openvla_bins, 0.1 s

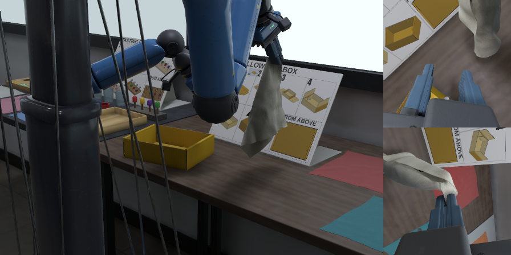R 229 -185 1366, 39 71 59, 63 -67 38, 2. L 76 -79 1451, 59 64 49, -6 64 -77, 37. Base. Camera 553, 1 -96 -29

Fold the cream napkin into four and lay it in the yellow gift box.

128 128 128 128 128 128 2 137 130 122 129 123 116 102 128 128 128
